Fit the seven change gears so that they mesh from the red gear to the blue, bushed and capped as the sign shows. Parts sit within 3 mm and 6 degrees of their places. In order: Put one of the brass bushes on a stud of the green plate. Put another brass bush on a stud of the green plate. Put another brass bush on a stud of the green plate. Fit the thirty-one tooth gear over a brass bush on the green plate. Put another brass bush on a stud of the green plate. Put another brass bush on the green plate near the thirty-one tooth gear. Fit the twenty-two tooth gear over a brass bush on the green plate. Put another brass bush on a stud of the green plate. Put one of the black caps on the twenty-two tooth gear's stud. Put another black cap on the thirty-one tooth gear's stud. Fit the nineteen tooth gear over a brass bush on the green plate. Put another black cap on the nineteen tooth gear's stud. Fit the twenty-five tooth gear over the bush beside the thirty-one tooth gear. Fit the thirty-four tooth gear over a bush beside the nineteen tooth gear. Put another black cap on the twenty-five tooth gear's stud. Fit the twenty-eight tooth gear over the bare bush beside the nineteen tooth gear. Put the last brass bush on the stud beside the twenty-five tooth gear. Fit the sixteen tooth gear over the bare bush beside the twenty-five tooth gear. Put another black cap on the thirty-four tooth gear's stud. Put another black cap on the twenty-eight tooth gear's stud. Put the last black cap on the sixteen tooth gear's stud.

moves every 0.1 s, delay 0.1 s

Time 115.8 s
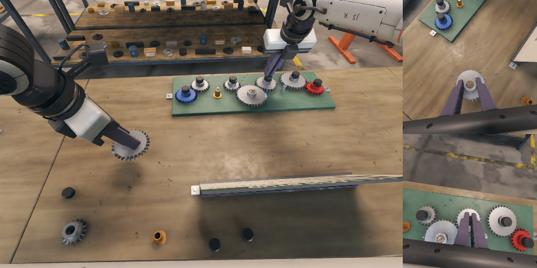C554 R558607389499593535600499505006e586532297 L459595314523594525575500433032e373529266

R502486499 L536499542501493499500e537494539
R503477496500501501540 L536498540502493499500
R511479484499505501540 L535498539502493500500
R519486474498509500540 L535499540501493500500
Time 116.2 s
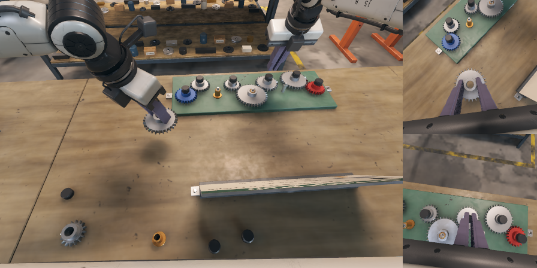C554 R559600386499594534600500504006e587528295 L475595331520594527581500442032e390526283

R526490466497511500540 L535499540501492499500
R529490462497512500526 L535498540501492499500
R530490460496513500500 L535499540501493500500
R530491460496514501500e529488475 L535500540501493500500
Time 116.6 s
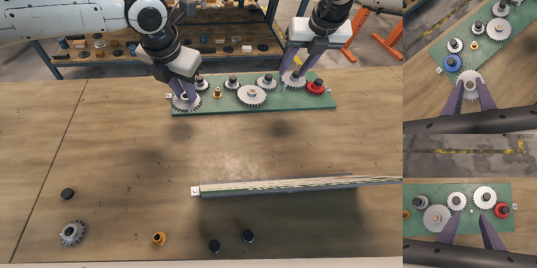C554 R572595368505595529599500484048e605521283 L493595350516594529588499453032e416527296

R530491459496514501500 L534499540502493500500
R530491459496514501500 L533499540502493500500
R530491459496513501500 L531504537501494499500e555507503
R531491460496513501500 L527509532501495499500e554508499
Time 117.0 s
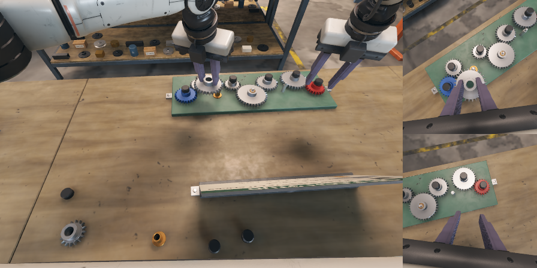C554 R585591350509597523593500464048e617518270 L509596367513594530593499462032e441530300

R531490460496514501500 L516514521502496500500
R530490460496514501500 L506516509
R529490460496513501500 L499510504
R528491462497512501500
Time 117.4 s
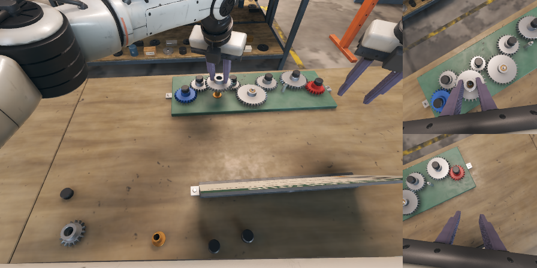C554 R597587335511598518585500447048e625519259 L514601372512594532594500466032e452533299

R523493470497510501500 L499500500
R515496480498507501500
R507498490
R502499497499501500500
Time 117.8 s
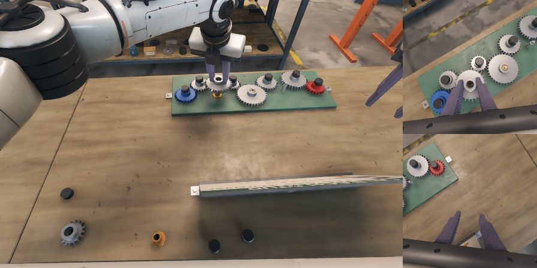C554 R605584323511598514577500437048e631523246 L513602373512594532594500466032e451534299

hold
hold
L500504500
L501510501
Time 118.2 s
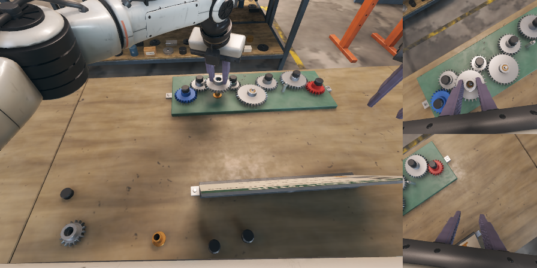C554 R605584323511599513577500436048e631523247 L513602373512594532594500466032e451534299

L501512500
L500512500
L499512500
L500511500
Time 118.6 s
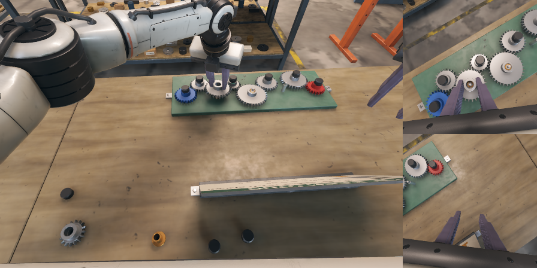C554 R605584323511599513577500436048e631523247 L513609373512594532594500466032e452538299

L500509500
L500508500500499500510
L500504500500499500509
hold
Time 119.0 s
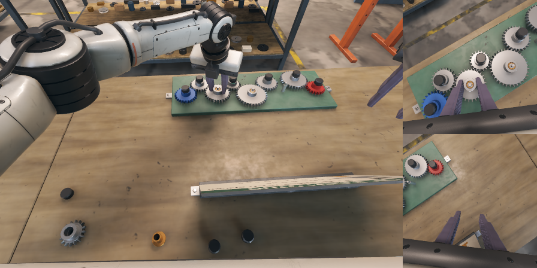C554 R605584323511599513577500436048e631523247 L513613373512594532594500466032e453540298

hold
hold
hold
L500499499
L499488499
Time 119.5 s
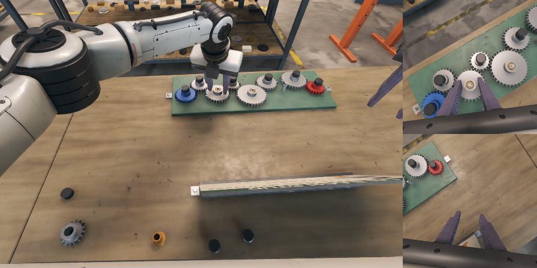C554 R605584323511599513577500436048e631523247 L513612373512594532594500466041e453540298

L497475498500500500508
L489470490500498501500
L479472480499496501500e464475503
L469480472498494500500
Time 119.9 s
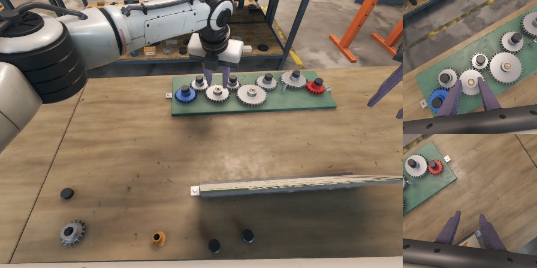C554 R605584323511599513577500436048e631523247 L510602370511594533595500468047e443531300

L463489466497493501500
L461493465496493501500
L461493465496492501500
L461492464496492501500
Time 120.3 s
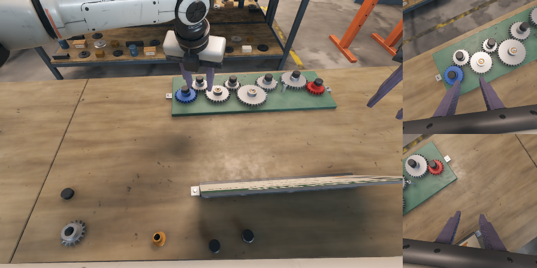C554 R605585323511599513577500436048e631523247 L494596356507595531598500479049e422526298

L461493464496492500500e461488487
L461493464496492500500
L461493464496493501500
L462493464496493501500
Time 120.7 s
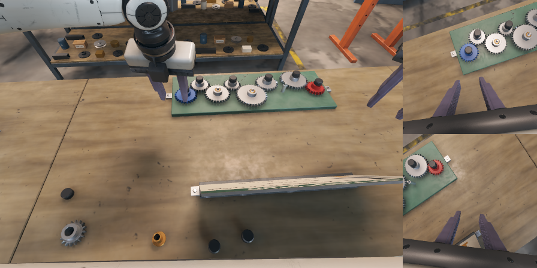C554 R605585323511599513577500436048e631523247 L477593340503596527600500490049e404522291

L461493464496492501500
L461492464497492500500
L461493464497492500500
L461493464496492501500e468495470
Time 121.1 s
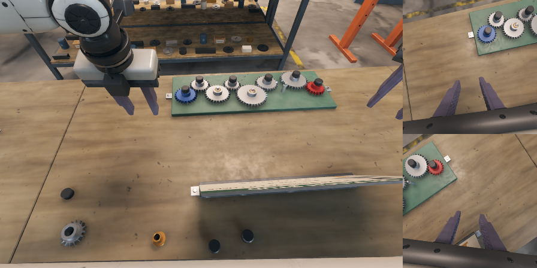C554 R605585323511599513577500436048e631523247 L459589325500597524600499502049e387521280

L462493465496493501500
L462492465496493500500
L463493466496492500500
L471495473497494500500
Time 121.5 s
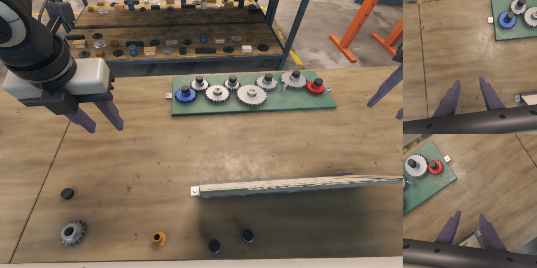C554 R605585323511599513577500436048e631523247 L442586309498598520599499513049e374521264

L481496481498496500500
L490498490
hold
hold
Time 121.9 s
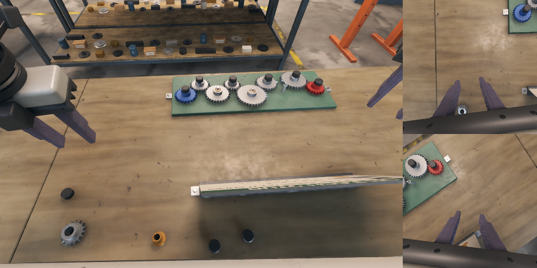C554 R605584323511599513577500436048e631523247 L435584302497598518598500518049e370522258

hold
hold
B499500505
B498500514
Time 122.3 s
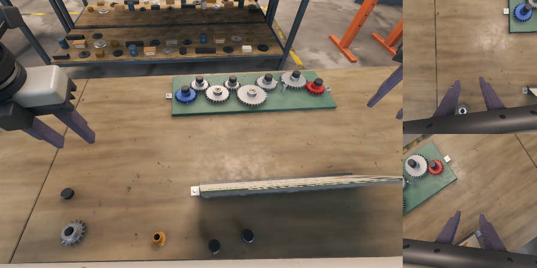C554 R605584323511599513577500436048e631523247 L435584303497598518598500518049e370522257

B496500525
L499500500 B494500534
R499499501 B493500543
L499500499 B492499551
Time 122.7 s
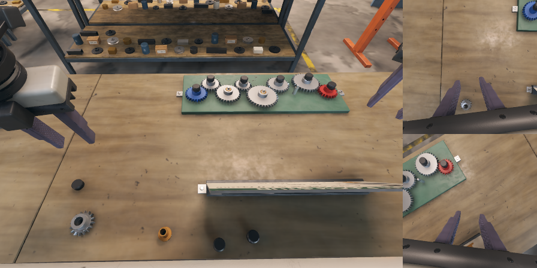C554 R605585323511599513577500436048e631523247 L435584302497598518598500518049e370522258

B490499559
B489499565
B489500570
B488500573
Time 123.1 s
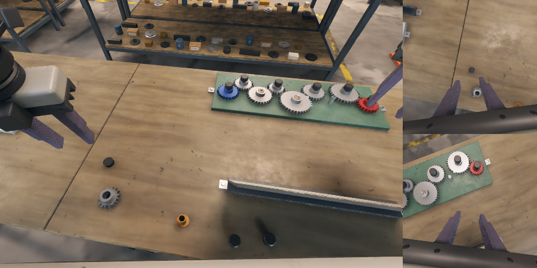C554 R605584323511599513577500436048e630523251 L435584302497598518598500518049e368522253

R499500501 B487499576
B487499577
B488499577
B488499576
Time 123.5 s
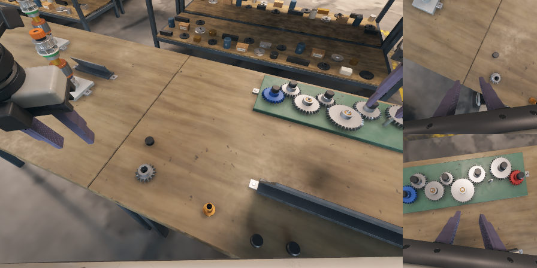C554 R605584324511599513577500436048e630523251 L435584302497598518598500518049e368522253

B488499574
B488499570
B489499564
R501501500 B491499557
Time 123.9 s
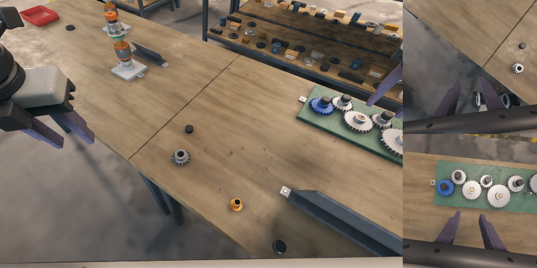C554 R605584324511599513577500436048e631523248 L435584302497598518598500518049e370522258

B492500550
R501500500 B493500542
B495500533
R501500499 B497500524
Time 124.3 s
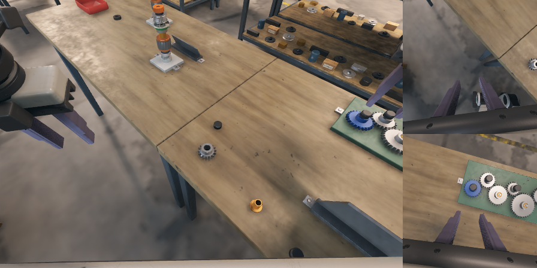C554 R605584324511599513577500436048e631523249 L435584302497598518598500518049e369522256

L501500501 B498500514
R501500499 L501500501 B497500503
B491500489
B480500472
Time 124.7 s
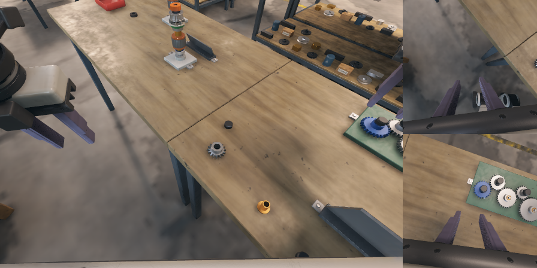C554 R605584323511599513577500436048e631523247 L435584303497598518598500518049e370522258

L501499499 B468501457
R501499497 B459502445
R501499498 L501500499 B453503438
B451503435
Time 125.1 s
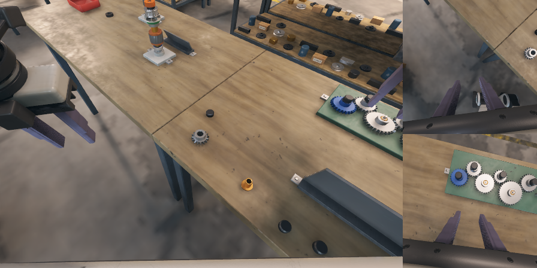C554 R605585323511599513577500436048e631523247 L435584303497598517598500518049e370522258

L500500500 B453503437
B459502444
B467502455
B478501470
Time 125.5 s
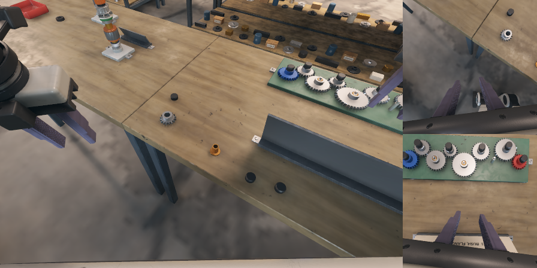C554 R606584323511599513577500436048e632523243 L435584303497598518598500518049e371522259

L499501500 B491500486
R498501503 L498501501
hold
hold
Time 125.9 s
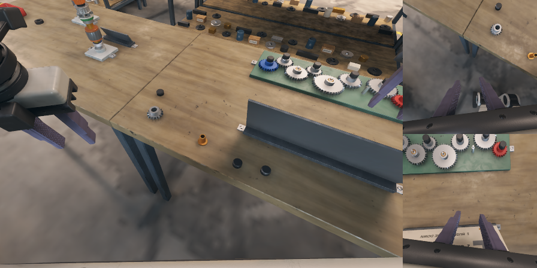C554 R605584323511599513577500436048e631523247 L435584303497598518598500518049e370522258

hold
hold
L500500500
hold
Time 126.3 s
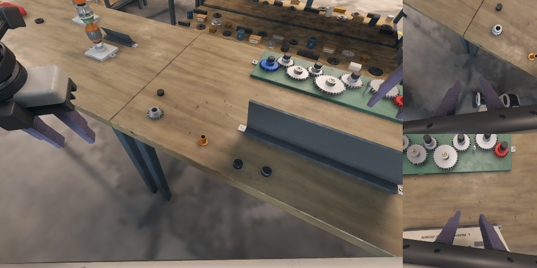C554 R605584323511599513577500436048e631523247 L435584303497598518598500518049e370522258

hold
hold
R491501505501498500500
R479501512502496499494
R466502518503493498500
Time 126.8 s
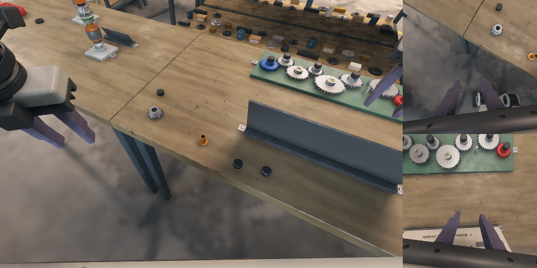C554 R601585326511598515579500439048e630522250 L435584303497598518598500518049e370522258

R456503522503491497500
R451503522504491497500
R450503520504490498500e478488531
R450503518505490499500e477487528
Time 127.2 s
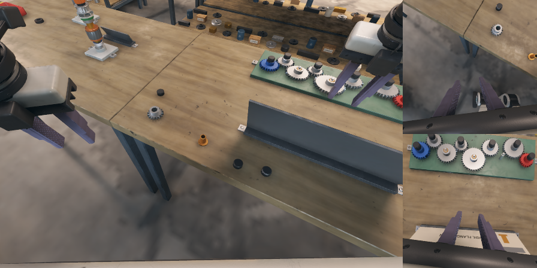C554 R580586335513597521587499451042e621517265 L435584303497598518598500518049e370522258

R449503517505490499500
R448504515505489498500
R447504514505489498500
R447503512505490499500
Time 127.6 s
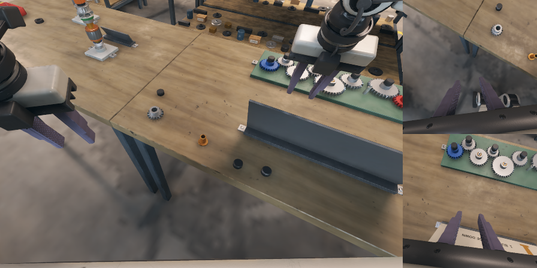C554 R557588342512594531594499465042e609513278 L435584303497598518598500518049e370522258

R447503510505490500500
R447503507505489499500e469495520
R447504503506489499500
R447503497506489500500
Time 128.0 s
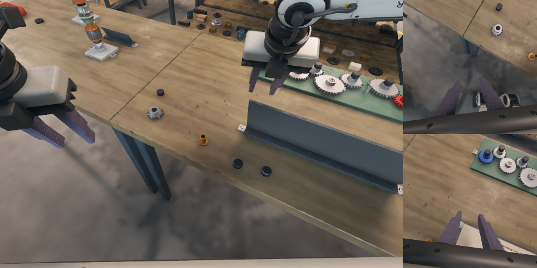C554 R533589346508591540598499481042e594512288 L435584303497598518598500518049e370522258

R447503490505489500500
R451504481505490500500
R455507474504491500500e471497509
R461514469504493500500e472498508
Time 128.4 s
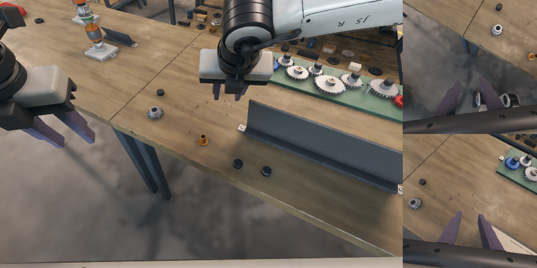C554 R513591340503589546600500494042e584512292 L435584303497598518598500518049e370522258

R468522468503494501500
R479534475502496501500
R489542485501497500500
R495536492
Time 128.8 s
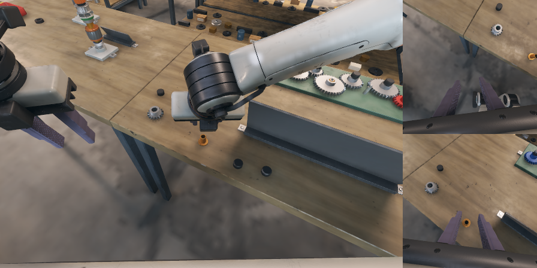C554 R501603328499586550600500502042e572515297 L435584303497598518598500518049e370522258

R499524498
R500512500
hold
hold
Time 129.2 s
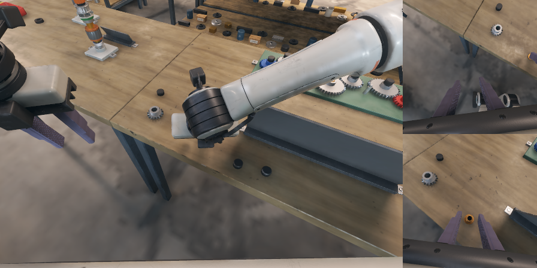C554 R500612327498587550600500503042e569522299 L435584303497598518598500518049e370522258

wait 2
R501507501
R501513501500501500500e496504501
R501514500e495504501
R500510500e497505501
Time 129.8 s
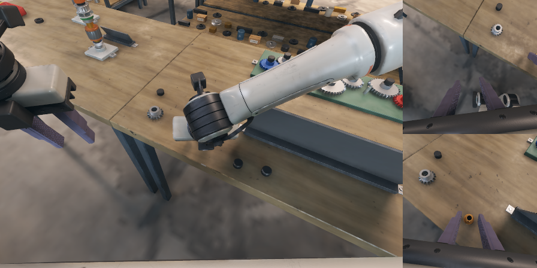C554 R500616327499587550600500502042e568523299 L435584303497598518598500518049e370522258

Re499504501
R500502500
hold
R500500499500500500460
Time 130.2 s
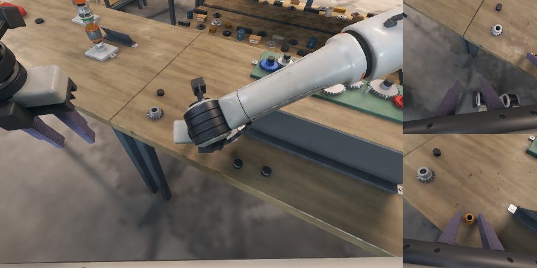C554 R500618327499587550600500502042e568525299 L435584303497598518598500518049e370522258

R500499500500500500460
R500500500500500500460
hold
R500500500500500500476
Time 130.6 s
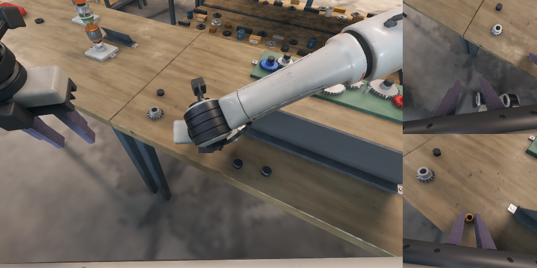C554 R500618327499586550600500502017e568525299 L435584303497598518598500518049e370522258

hold
R500498500
R500486500
R502472502
R507461508
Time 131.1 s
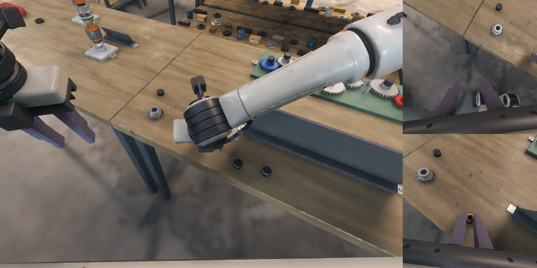C554 R501614327499586550600500502017e569521298 L435584303497598518598500518049e370522258

R514455514500501500500
R520456520499502500500e524475488
R526461526500502500500e525480487
R531470530500503500500e528488487
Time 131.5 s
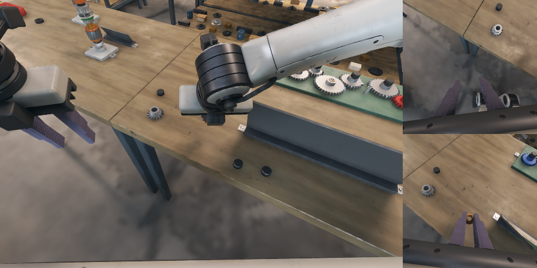C554 R508595334500587550600500501017e581511293 L435584303497598518598500518049e370522258

R536480532500503500500e528495488
R540490533500503500500e527501489
R543497533501504500500e525505490
R544500532501504500500e524507490
